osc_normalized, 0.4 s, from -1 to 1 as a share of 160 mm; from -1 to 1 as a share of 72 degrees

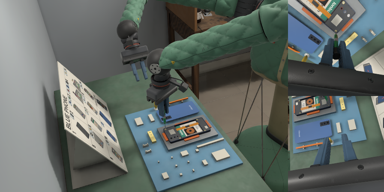R 765 -188 158, 19 68 -71, 96 -26 0, 24. L 799 8 120, 0 1 -100, 98 22 0, 12. Camera 1265 716 829, -39 -70 -60, -83 55 -10

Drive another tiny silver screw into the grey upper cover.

[0.000, 0.000, 0.000, 0.000, 0.000, 0.000, 0.56, 0.001, -0.001, 0.006, 0.000, 0.000, 0.000, 1.00]
